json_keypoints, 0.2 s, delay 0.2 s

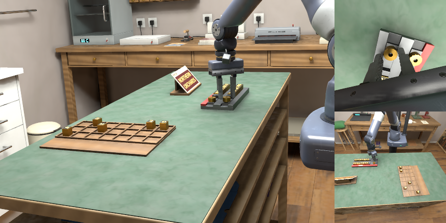R 477 -241 906, -1 0 -100, 79 61 0, 33. Base. Camera 13 1096 1243, 45 -86 -26, -89 -45 -6
{"arm": {"points": [477.4, -241.3, 1025.6, 456.0, -257.5, 905.7, 497.6, -225.2, 905.5]}, "base": [0.0, 0.0, 0.000]}

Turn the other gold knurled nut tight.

{"arm": {"points": [478.2, -240.5, 1025.5, 477.0, -266.9, 905.5, 477.4, -214.3, 905.5]}, "base": [-0.1, 0.1, 0.000]}
